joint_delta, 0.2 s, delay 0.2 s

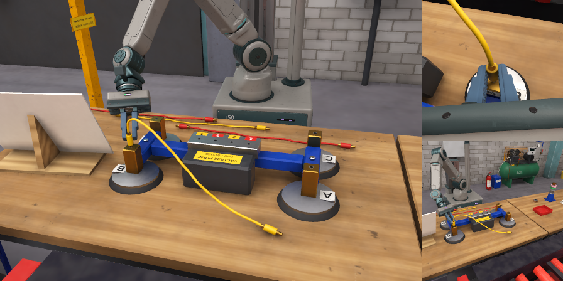R joints 64 32 30 111 72 29 -120, 583 -263 132, 76 21 -62, 27 -96 -1, 14. Torso joints 509. Base. Camera 1412 135 606, -85 -19 -49, -19 98 -4

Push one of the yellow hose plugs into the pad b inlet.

R500521504500512486476486
